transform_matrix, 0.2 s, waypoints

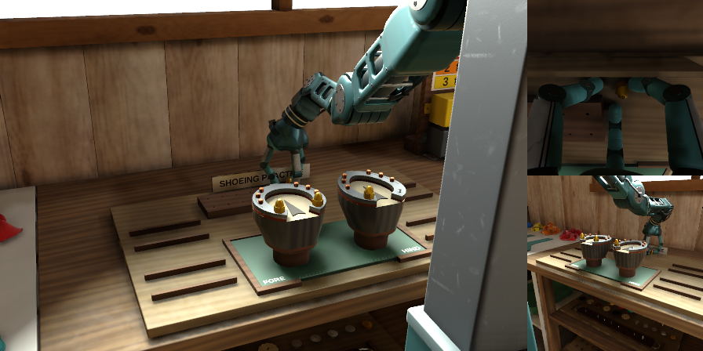R 641 15 906, 0 1 -100, -42 -91 0, 38, tips 0 -26 153, 24 14 153, -24 14 153. Base. Camera -493 412 1417, 89 -26 -38, -28 -96 0
matrix: 0.909 -0.417 -0.002 0.641 -0.416 -0.909 0.005 0.015 -0.004 -0.004 -1.000 0.906; gripper: 0.038; thumb: 0.000 -0.026 0.153; index: 0.024 0.014 0.153; middle: -0.024 0.014 0.153
base: 0.000 0.000 0.000

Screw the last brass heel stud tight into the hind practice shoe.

matrix: 0.909 -0.416 0.002 0.641 -0.416 -0.909 -0.002 0.016 0.003 0.001 -1.000 0.906; gripper: 0.016; thumb: 0.000 -0.014 0.153; index: 0.013 0.008 0.153; middle: -0.013 0.008 0.153
